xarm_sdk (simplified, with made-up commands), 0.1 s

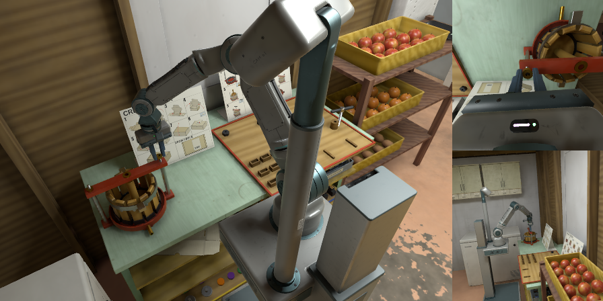R 494 280 231, 0 0 -100, -7 100 0, 21. Base. Camera -379 450 1005, 66 -33 -67, -49 -87 -5
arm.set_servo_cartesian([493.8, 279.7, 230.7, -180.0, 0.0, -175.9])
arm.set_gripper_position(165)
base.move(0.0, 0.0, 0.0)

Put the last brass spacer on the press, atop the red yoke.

arm.set_servo_cartesian([493.8, 278.9, 225.0, -180.0, 0.0, -176.0])
arm.set_gripper_position(2)
